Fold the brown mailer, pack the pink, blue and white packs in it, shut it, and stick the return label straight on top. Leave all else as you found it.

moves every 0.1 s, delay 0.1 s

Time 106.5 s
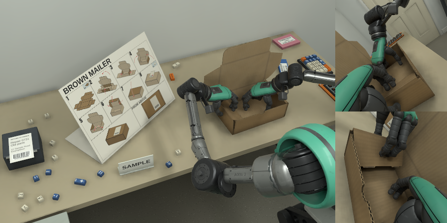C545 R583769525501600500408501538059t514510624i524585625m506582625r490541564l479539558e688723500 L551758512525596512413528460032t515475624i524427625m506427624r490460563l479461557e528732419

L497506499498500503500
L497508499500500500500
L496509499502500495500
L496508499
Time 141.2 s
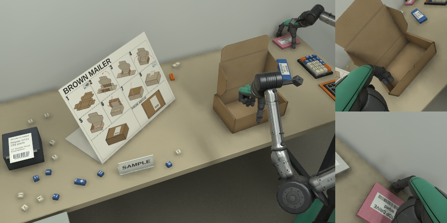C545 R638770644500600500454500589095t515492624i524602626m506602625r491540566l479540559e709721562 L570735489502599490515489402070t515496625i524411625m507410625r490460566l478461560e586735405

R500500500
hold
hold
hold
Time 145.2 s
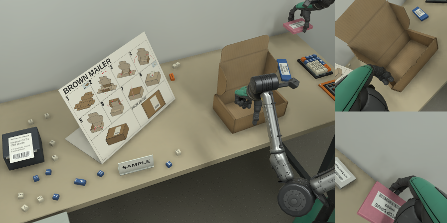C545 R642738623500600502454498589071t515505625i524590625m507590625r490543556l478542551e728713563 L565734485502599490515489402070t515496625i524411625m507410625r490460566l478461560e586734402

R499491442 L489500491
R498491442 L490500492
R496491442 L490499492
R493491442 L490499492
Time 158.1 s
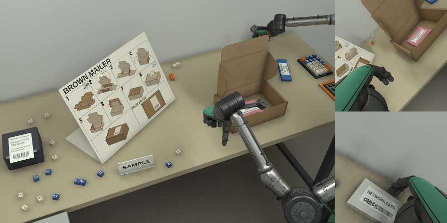C545 R603770628500600500480500598077t515501624i524593626m506593625r490540566l478539560e679695564 L539734463502599489515489402070t515496625i524411625m507410625r490460566l478461560e584728391

hold
hold
hold
hold
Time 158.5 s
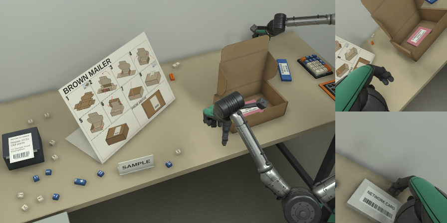C545 R603770628500600500480500598077t515501624i524593626m506593625r490540566l478539560e679695564 L539734463502599489515489402070t515496625i524411625m507410625r490460566l478461560e584728391

R501500500
Rt500504500i500498500m500498500
R500499500t500509500i500492500m500492500
Rt500513500i500489500m500488500
Rt500512500i500489500m500488500
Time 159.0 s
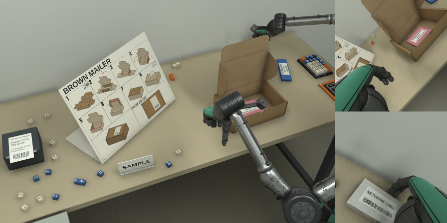C545 R603770628500600500480500598061t515509624i524585626m507585625r490540566l478539560e679695564 L539734463502599489515489402070t515496625i524411625m507410625r490460566l478461560e584728391

Rt500502500i500499500m500499500
Rt500508500i500498500m500497499r500500499l500500499
Rt501516498i499494499m500494498r500500497l501500497
Rt501520497i499491499m499491498
R501498500r500500497l501501497
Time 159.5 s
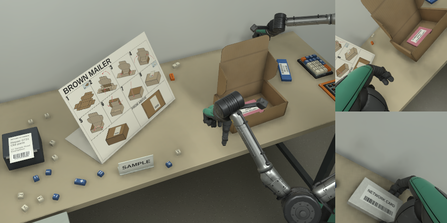C545 R603770628500600500480500598053t515514624i523582625m507583625r490540564l479540558e679695564 L539734463502599489515489402070t515496625i524411625m507410625r490460566l478461560e584728391

R501489500t501520497i500488499m500488498r500500497
R501478500r500500497l500500498
R500463499r500500497l500500498
R500451499i499489499l500500498
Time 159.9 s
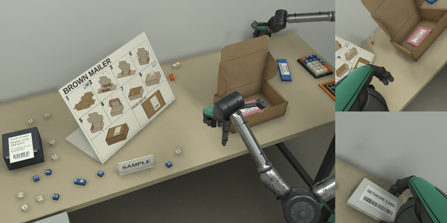C545 R603761628500600500480500598053t515514624i524581625m507582625r490540560l479540554e682691566 L539734463502599489515489402070t515496625i524411625m507410625r490460566l478461560e584728391

R501445500m499489498r500501497l500501498e509474504
R501448500
R501467500
R500488499r500501499l500501498
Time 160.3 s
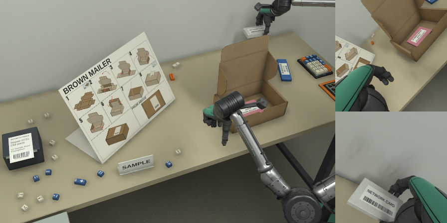C545 R603742628499600500480500598053t515514624i524581625m506582625r490541557l478541552e685682567 L539734463502599489515489402070t515496625i524411625m507410625r490460566l478461560e584728391

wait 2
Rr499501499
hold
R501499500
R502498500
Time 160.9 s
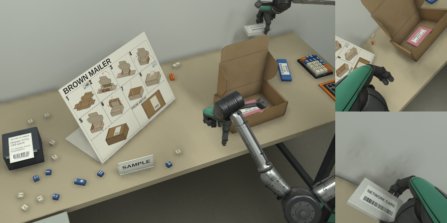C545 R603742628500600500480500598053t515514624i524581625m506582625r490542556l478542551e685682567 L539734463502599489515489402070t515496625i524411625m507410625r490460566l478461560e584728391

hold
hold
hold
R513491482500499500500
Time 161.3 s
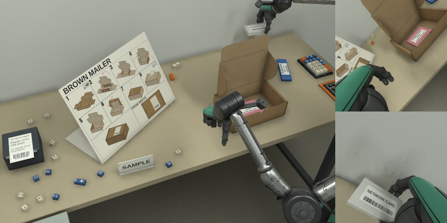C545 R603741628500600500480500598053t515514624i524581625m506582625r490542556l478542551e685682567 L539734463502599489515489402070t515496625i524411625m507410625r490460566l478461560e584728391

R526481464500498500500
R533476454500498500500
R531477453500498500500e546486503
R527479451499498499500
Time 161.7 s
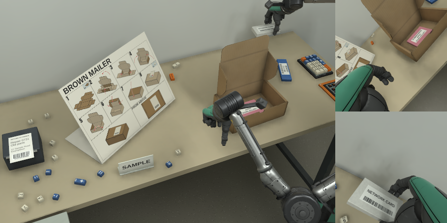C545 R613735614499600501478499598053t515514624i524581625m506582625r490542556l478542551e705677570 L539734463502599489515489402070t515496625i524411625m507410625r490460566l478461560e584728391

R524481449499498499500
R521482447499498499500
R519484446499498499500
R516485444499498499500
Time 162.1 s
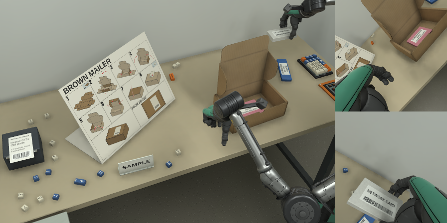C545 R623727593499600501475499597053t515514624i524581625m506582625r490542556l478542551e716675570 L539734463502599489515489402070t515496625i524411625m507410625r490460566l478461560e584728391

R514487443499497499500e508494499
R510489442e501492498
R507491442499498500500e493491499
R502494441499498499500e482490500
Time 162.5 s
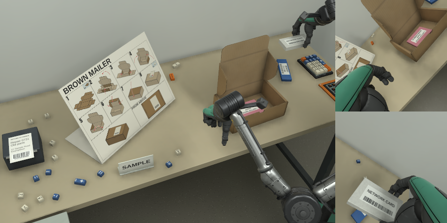C545 R628722570499600501473499596053t515514624i524581625m506582625r490542556l478542551e718673569 L539734463502599489515489402070t515496625i524411625m507410625r490460566l478461560e584728391

R498495441499497499500e474488500
R494499441499497499500e465488499
R490500441499497499500e457487497
R486504442499497499500e449487493
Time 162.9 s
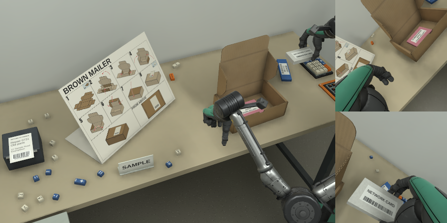C545 R627721546500600501469499595053t515514624i524581625m506582625r490542556l478542551e704668569 L539734463502599489515489402070t515496625i524411625m507410625r490460566l478461560e584728391

R480506445499497500500
R474512450499497500500
R468516455499497500500e443489477
R461520464500497500500e447490474
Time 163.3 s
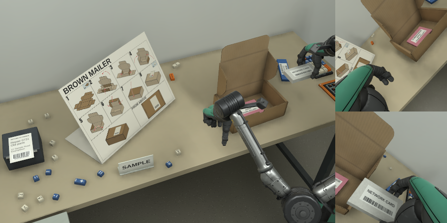C545 R620724526500600500466500594053t515514624i524581625m506582625r490542556l478542551e686665565 L539734463502599489515489402070t515496625i524411625m507410625r490460566l478461560e584728391

R457523474500497500500e454500476
R453526486499497500500
R451528497499497501500
R451529507500497501500
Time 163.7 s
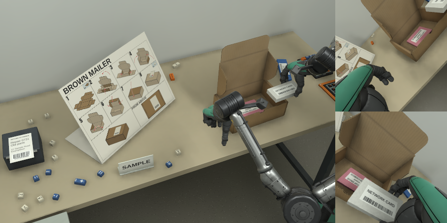C545 R600735514501600500461500592053t515514624i524581625m506582625r490542556l478542551e663667552 L539734463502599489515489402070t515496625i524411625m507410625r490460566l478461560e584728391

R455528513500497501500
R472517511
R489506505
R499500502
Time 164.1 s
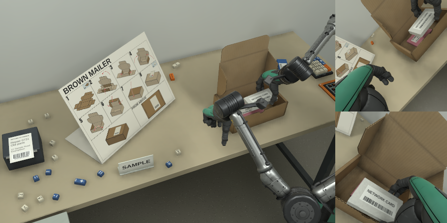C545 R585744517501600500459500591053t515514624i524581625m506582625r490542556l478542551e658673549 L539734463502599489515489402070t515496625i524411625m507410625r490460566l478461560e584728391

hold
Rt500521497m500490499
hold
hold
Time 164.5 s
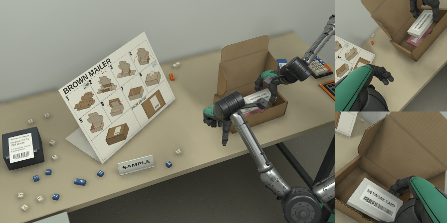C545 R585744518500600500458500591053t515514625i524581625m506582625r490542556l478542551e658673549 L539734463502599489515489402070t515496625i524411625m507410625r490460566l478461560e584728391

R500499501
hold
hold
hold
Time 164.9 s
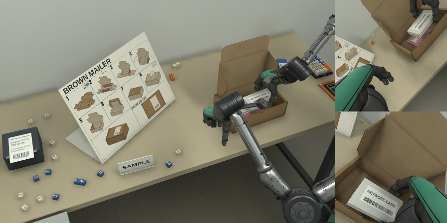C545 R585744518500600500458500591053t514514625i524581625m507582626r490542556l478542551e658673549 L539734463502599489515489402070t515496625i524411625m507410625r490460566l478461560e584728391

R492507517
R484516533
R486528531
R493537518
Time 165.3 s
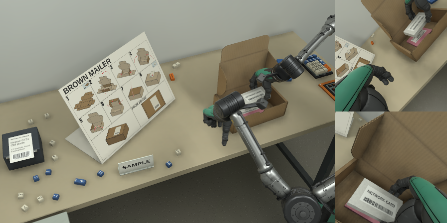C545 R581750527501600500459500591053t514514625i524581625m507582626r490542556l478542551e659677551 L539734463502599489515489402070t515496625i524411625m507410625r490460566l478461560e584728391

R498540507
R500536502t502521496
R500522499
R500508499
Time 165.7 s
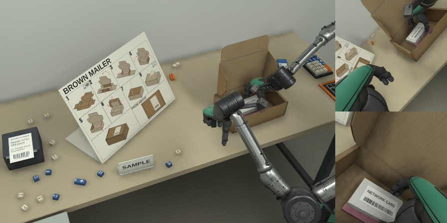C545 R580764529501600500458500591053t514514624i524581625m507582626r490542556l478542551e657685550 L539734463502599489515489402070t515496625i524411625m507410625r490460566l478461560e584728391

R500501500
hold
hold
R500501500e499497499
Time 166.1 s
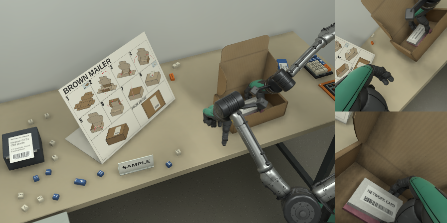C545 R580765529500600500458500591053t514514624i524581625m507582626r490542556l478542551e657685550 L539734463502599489515489402070t515496625i524411625m507410625r490460566l478461560e584728391

R500504500
R500505500
R500499500t503521497
hold
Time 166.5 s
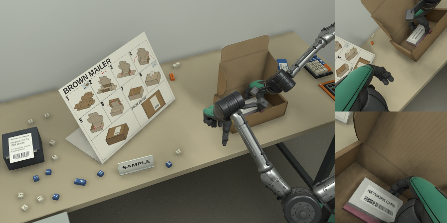C545 R580765529500600500458500591053t515514624i524581625m507582626r490542556l478542551e657685549 L539734463502599489515489402070t515496625i524411625m507410625r490460566l478461560e584728391

R500500500
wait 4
Rt501516498i499492500m500492499
Rt500505500i500497500m500497500
Rt500499500i500501500m500501500
Rt500499500i500501500m500501500
Rt500499500i500502500m500502500
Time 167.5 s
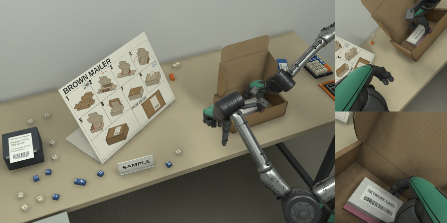C545 R580765529500600500458500591057t516511624i524583626m507583626r490542556l478542551e657685549 L539734463502599489515489402070t515496625i524411625m507410625r490460566l478461560e584728391

Rt500498500i500502500m500502500
Rt500494500i500505500m500506500r500499501l500499501
Rm500507500r501497503
Rr500499506l501498505
R500499500m499500500r500499505l501499504
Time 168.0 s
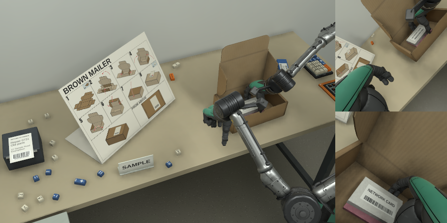C545 R580765529500600500458500591068t516506625i524588626m507590626r490540559l478541553e657685549 L539734463502599489515489402070t515496625i524411625m507410625r490460566l478461560e584728391

R500497500l501499506
R501486500m500498500r500500502
R501474500r500500502l500499503
R501466499r500500502
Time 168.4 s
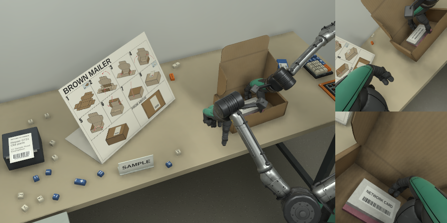C545 R580760529500600500458500591068t516505624i524588626m506588626r490540564l479539558e658682550 L539734463502599489515489402070t515496625i524411625m507410625r490460566l478461560e584728391

R501464498r500500502l500500501e506480503
R502459496r500500502e505476501
R503458494
R502472495
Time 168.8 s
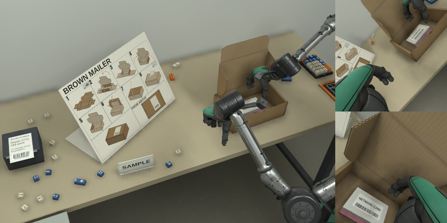C545 R581744527500600500458500591068t516505624i524588626m507588626r490540566l478539559e660674551 L539734463502599489515489402070t515496625i524411625m507410625r490460566l478461560e584728391

R501489498
hold
R500500500
R503498498t499503500i500498500m500497500
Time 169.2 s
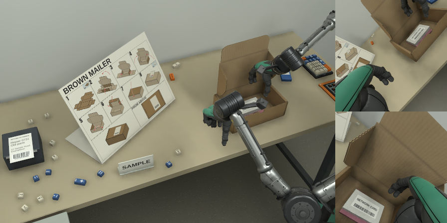C545 R581741527500600500458500591068t516505624i524588626m507588626r490540566l478539559e660673551 L539734463502599489515489402070t515496625i524411625m507410625r490460566l478461560e584728391

R520489490500499500500i499500500m500498499
R540479484t500509500i500496500m500496499r500501498l501500499
R552474485500498500500t501500500i500501500m500499500r500501500l501500500e528483516
R555477493500497500500t500507500i500496500m500495500r500500499l500500499e536482519
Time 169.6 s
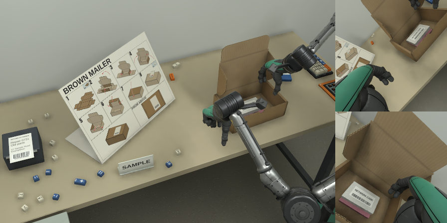C545 R594734522500600500457500590059t515511625i524586626m506585625r490541565l479539559e667669556 L539734463502599489515489402070t515496625i524411625m507410625r490460566l478461560e584728391

R551485513500493499500t500498500i500499500m500500501r500500501l500500501
R544494532500490499500m500501500
R534503547500487499500r500500501
R524510553500486500500t500498500e568513519
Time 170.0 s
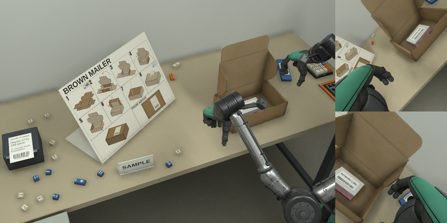C545 R611730530500600500447500585059t515510625i524584626m507584625r490540566l479539560e683666564 L539734463502599489515489402070t515496625i524411625m507410625r490460566l478461560e584728391

R515514556500485500500e563515511
R510516557500484500500e555517505
R507517558500483500500
R506518559500481500500
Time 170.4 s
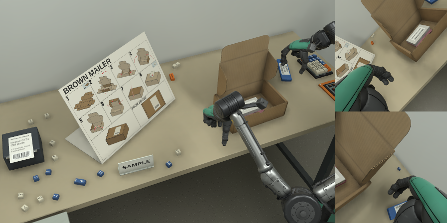C545 R617737553500600500430500571061t515509625i524584626m506585625r490540566l479539560e710673570 L539734463502599489515489402070t515496625i524411625m507410625r490460566l478461560e584728391

R506518559500479500500
R506518558500478501500
R507517556500476501500
R508515554501474501500
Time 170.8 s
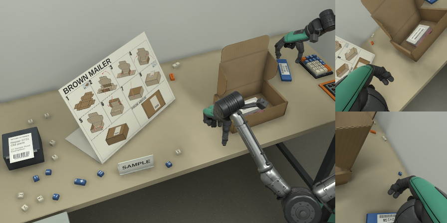C545 R619744577501600499412501547061t515509625i524584626m506585625r490540566l479539560e724679569 L539734463502599489515489402070t515496625i524411625m507410625r490460566l478461560e584728391

R510512550501473501500
R513509544500472501500
R511505531500478501500e496503501
R505501515501488501500
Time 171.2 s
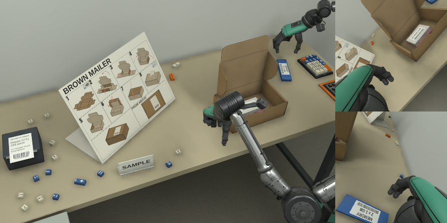C545 R624750598501600499400501507061t515509625i524584626m506585625r490540566l479539560e725683569 L539734463502599489515489402070t515496625i524411625m507410625r490460566l478461560e584728391

hold
hold
hold
hold
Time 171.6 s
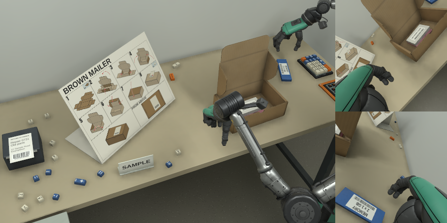C545 R624749599500600500400500504061t515509625i524584626m506585625r490540566l479539560e724683569 L539734463502599489515489402070t515496625i524411625m507410625r490460566l478461560e584728391

hold
R501500499
R501500499
hold
hold
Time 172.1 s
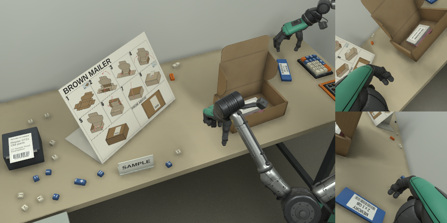C545 R625750599500600500400500504061t515509625i524584626m506585625r490540566l479539560e724683569 L539734463502599489515489402070t515496625i524411625m507410625r490460566l478461560e584728391

R498513488
R496526477
R497532476500499500500
R497530483
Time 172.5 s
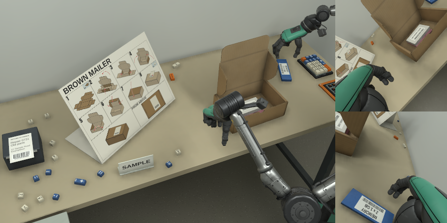C545 R624758592500600500400500503061t515509625i524584626m506585625r490540566l479539560e724685569 L539734463502599489515489402070t515496625i524411625m507410625r490460566l478461560e584728391

R499530491
R500528496
R500518499
hold
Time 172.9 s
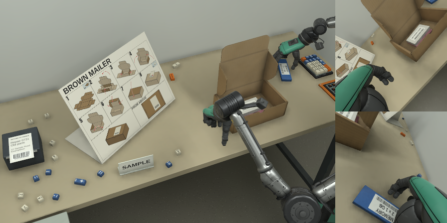C545 R623768589500600500400500503061t515509625i524584626m506585625r490540566l479539560e722687570 L539734463502599489515489402070t515496625i524411625m507410625r490460566l478461560e584728391

hold
hold
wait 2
R500499501
Re499496500
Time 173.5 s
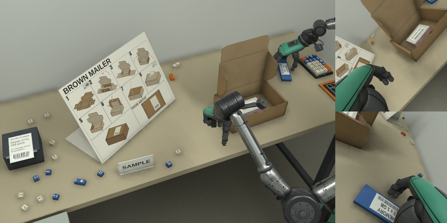C545 R623769590500600500400500503061t515509625i524584626m506585625r490540566l479539560e722688570 L539734463502599489515489402070t515496625i524411625m507410625r490460566l478461560e584728391

R500499500
hold
hold
hold
R500502500
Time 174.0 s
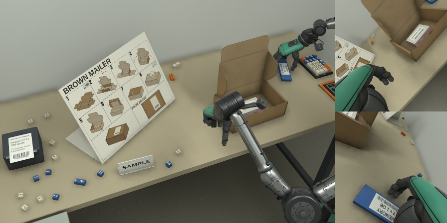C545 R623769590500600500400500503061t515509625i524584626m506585625r490540566l479539560e721687570 L539734463502599489515489402070t515496625i524411625m507410625r490460566l478461560e584728391

R500504500
R500506500
R500506500
R500500500
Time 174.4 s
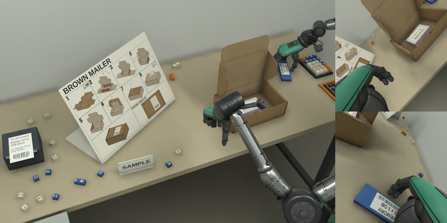C545 R623770590500600500400500503061t515508625i524584626m506585625r490540566l479539560e720687570 L539734463502599489515489402070t515496625i524411625m507410625r490460566l478461560e584728391

hold
hold
hold
R501500500
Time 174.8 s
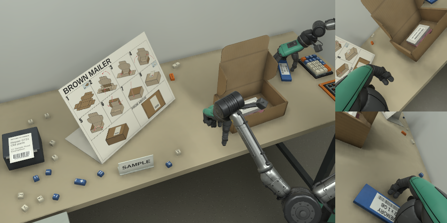C545 R623770590500600500400500503061t515509625i524584626m506585625r490540566l479539560e721687570 L539734463502599489515489402070t515496625i524411625m507410625r490460566l478461560e584728391

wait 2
R500499500
Rt499502500i500499500m500498500
Rt500507500i500493500m500492500
Rt500511500i500489500m500488500
Rt500511500i500489500m500488500
Rt500510500i500494500m500495500
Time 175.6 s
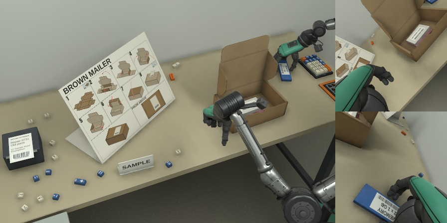C545 R623770590500600500400500503043t515517625i524576626m506575625r490540566l479539560e721687570 L539734463502599489515489402070t515496625i524411625m507410625r490460566l478461560e584728391

Rt500498500i500494500m500499500
Rt500505499i500496499m500497499r500500499l500500499
Rt501513497i499493498m500493498r500500497l500500497
R500498500t502522495i499492498m499491497
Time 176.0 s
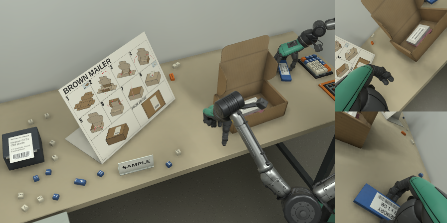C545 R623770590500600500400500503039t515518625i524571626m507572625r490540565l479539559e721687570 L539734463502599489515489402070t515496625i524411625m507410625r490460566l478461560e584728391

R500490500t502520495r500500497l501500497
R500479500t502521495i499489498m499489497r500500497
R501464499m500489497r500500497l501501498
R501452499r500500497l500500498
